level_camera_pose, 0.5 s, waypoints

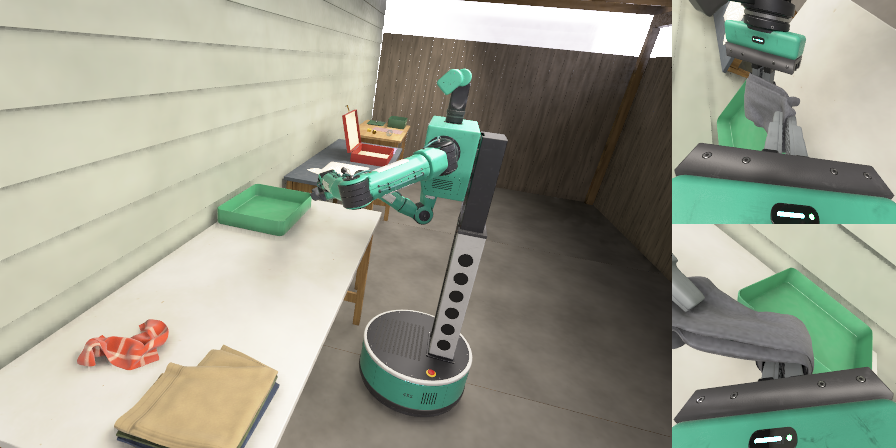R -7 652 1863, -90 43 -7, -32 -54 78, 4. L 21 619 1761, 2 59 81, 39 74 -55, 5. Base. Camera 845, 4 40 92, 100 -10 0
R498663716410543493468446578004 L505655690502559581539574445005 B500500500

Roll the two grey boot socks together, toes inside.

R498663716410543493478469592004 L506658693500551586542578454000
